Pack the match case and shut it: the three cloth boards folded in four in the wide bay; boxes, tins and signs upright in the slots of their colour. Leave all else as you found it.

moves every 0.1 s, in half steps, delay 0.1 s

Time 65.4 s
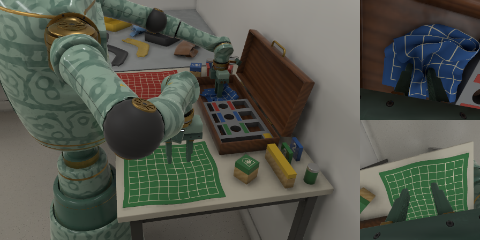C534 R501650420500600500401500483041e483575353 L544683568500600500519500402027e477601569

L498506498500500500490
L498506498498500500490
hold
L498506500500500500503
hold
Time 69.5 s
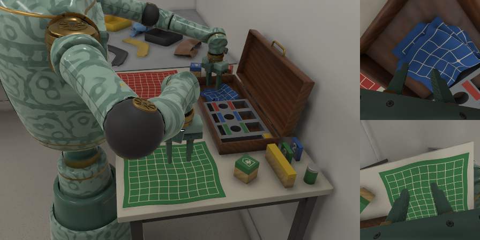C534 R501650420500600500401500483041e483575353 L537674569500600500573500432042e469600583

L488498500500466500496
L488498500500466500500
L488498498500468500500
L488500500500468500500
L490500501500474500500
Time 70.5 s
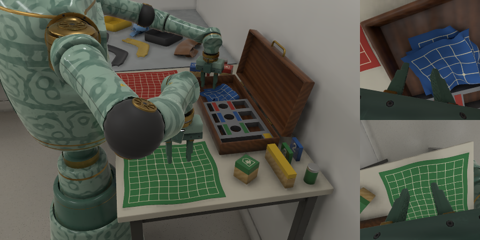C534 R501650420500600500401500483041e483575353 L533673569500600500594500465040e465601586

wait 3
L498502500
L498508500498502498500
L496516499
L496522499499500496500
L496524499
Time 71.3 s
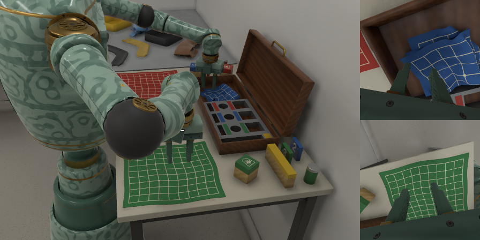C534 R501650420500600500401500483041e483575353 L533676569501600499594499465036e464603586

L496524499499500496500
L498526500
L498524500
L498518500
L500512500
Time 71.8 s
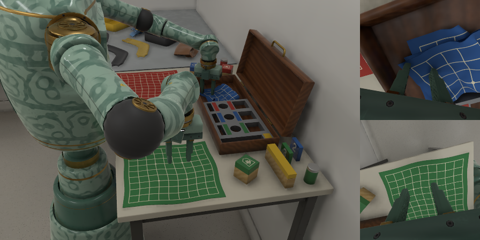C534 R501650420500600500401500483041e483575353 L532682569503600499593496465036e463606585

hold
hold
hold
L498506500500500500490
L498506500500500500490
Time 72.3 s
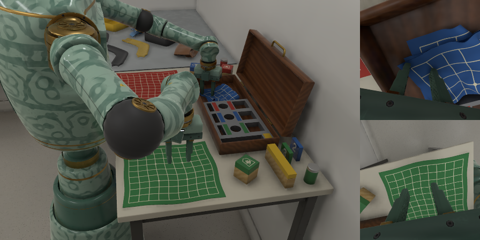C534 R501650420500600500401500483041e483575353 L532682569504600499594496465036e463606585

hold
L500506500
L500506500500500500490
L500506500500500500490
L500506500500500500492
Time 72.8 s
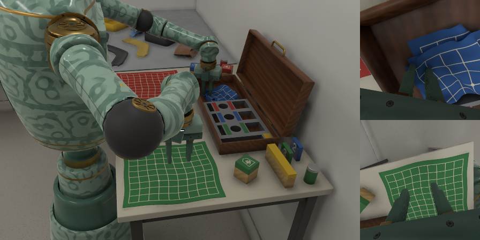C534 R501650420500600500401500483041e483575353 L532682569504600499594496465018e463606585

hold
hold
hold
L498506500498500500494
L498506500498500500494
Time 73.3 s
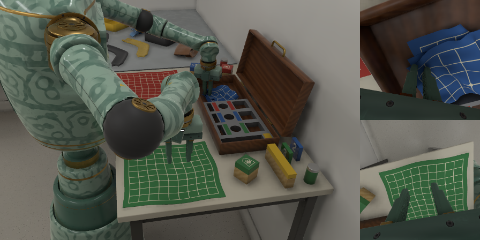C534 R501650420500600500401500483041e483575353 L532682569504600499594496465002e463606585

hold
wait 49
L498496500
L498482500
L500458500502500502500
L498434500
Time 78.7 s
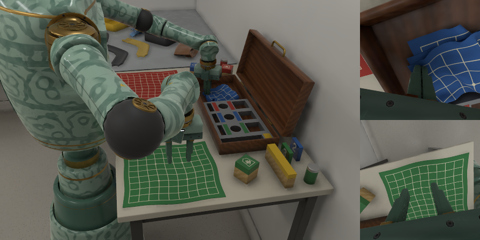C534 R501650420500600500401500483041e483575353 L532681569504600498594496465001e463606586

L498420500502500502500
L498418500501500504500
L498418500
L498418500499500504500
L500418498
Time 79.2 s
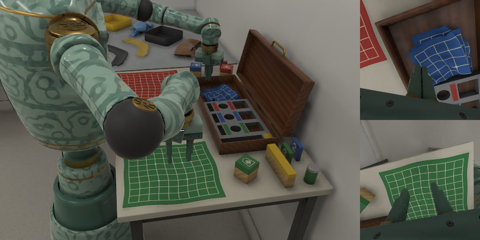C534 R501650420500600500401500483041e483575353 L532662569502600500594498465001e463596591

L502418496
L502418496
L502418496
L502418496
L502418496
